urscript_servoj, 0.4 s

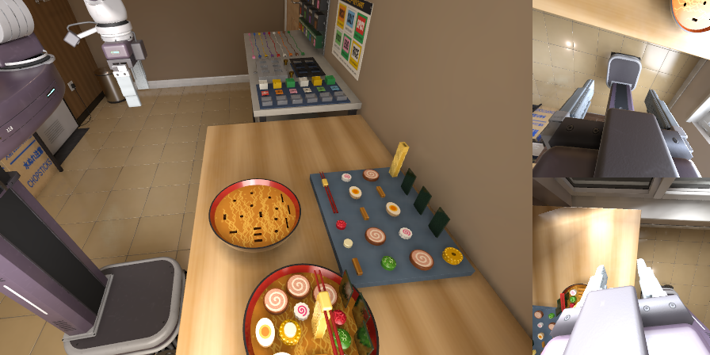R joints 48 60 2 54 -14 48 40, 444 -679 323, 6 -34 -94, -99 -17 0, 56. L joints -21 10 21 120 0 30 21, 342 77 328, 0 0 -100, 0 -100 0, 94. Torso joints 871. Base. Camera 568 -596 594, 10 74 -67, 99 -16 -3
servoj([0.8420, 1.0448, 0.0295, 0.9381, -0.2438, 0.8371, 0.6938]) # right
rq_move(103) # right
servoj([-0.3729, 0.1679, 0.3649, 2.0924, 0.0024, 0.5156, 0.3703]) # left
rq_move(0) # left
set_torso([0.871])
set_base([0.000, 0.000, 0.0000])

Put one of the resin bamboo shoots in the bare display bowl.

servoj([0.8441, 1.0506, 0.0272, 0.9318, -0.2410, 0.8396, 0.6892]) # right
servoj([-0.3782, 0.1685, 0.3643, 2.0913, 0.0000, 0.5170, 0.3777]) # left
set_base([-0.002, -0.011, 0.0335])
